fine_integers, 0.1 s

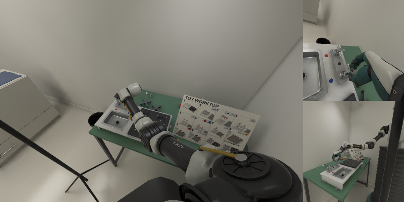R 693 -222 956, 8 -1 -100, 99 -9 8, 20, tips 14 29 123, 23 63 125, 7 64 125, -10 43 56, -22 42 51. Base. Head -30 44. Camera 63 -44 1568, 62 -36 -70, -50 -87 0
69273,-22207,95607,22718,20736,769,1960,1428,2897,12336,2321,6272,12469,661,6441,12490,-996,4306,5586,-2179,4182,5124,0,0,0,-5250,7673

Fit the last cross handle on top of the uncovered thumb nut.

69003,-22003,95404,22741,20748,742,456,1623,4606,11830,2322,5669,12269,513,5266,11925,-1027,4250,5602,-2115,4096,5198,30,0,1,-5225,7673
